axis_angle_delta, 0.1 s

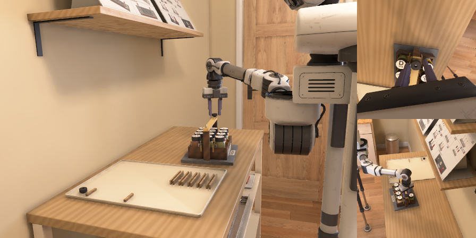R 575 -563 173, 0 1 -100, -90 -43 -1, 33. Base. Camera 249 817 422, 34 -92 -19, -94 -34 -4

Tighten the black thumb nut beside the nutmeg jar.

position: 0.0 0.0 0.0; rotation: -0.01 -0.07 -1.00 0.3; gripper: 0.0
base: 0.0 0.0 0.0
